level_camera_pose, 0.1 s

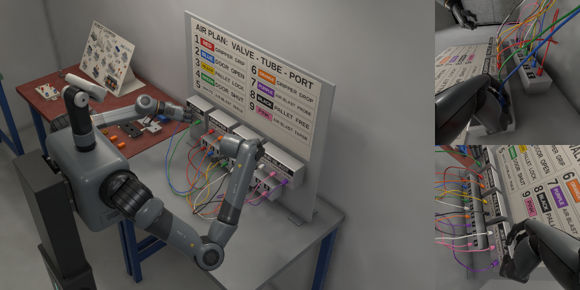R 140 1150 1299, 46 89 2, 17 -11 98, 9, tips 17 29 108, 26 64 109, 6 44 75, -13 40 67. L -122 1283 1755, 63 52 57, -74 19 65, 0, tips 17 -40 105, 24 -49 107, 6 -45 63, -14 -43 56. Base. Camera 1485, 0 63 77, 100 0 0
R535787575546589502517489598009t500500500i500500500m500500500r500500500 L469821689563552557426519565000t500500500i500500500m500500500r500500500 B500500500

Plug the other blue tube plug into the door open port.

R535788575546589502517489598009 L470820689t504484492i499514490
